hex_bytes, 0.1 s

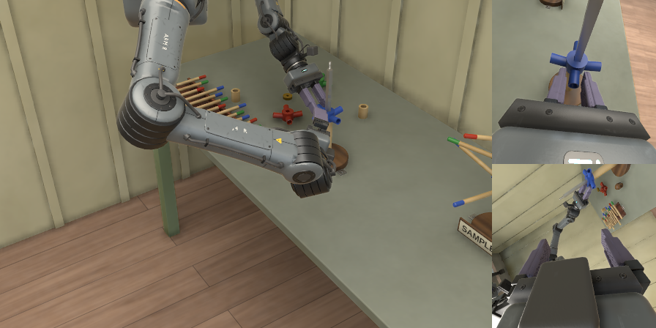R 117 825 1222, 9 18 98, -33 93 -14, 94. L 175 996 1609, 44 55 -70, -85 0 -53, 29. Base. Camera 1156, -2 59 80, 100 3 0

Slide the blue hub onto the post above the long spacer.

8008008008008008000007FC8097EC800800800716800800800
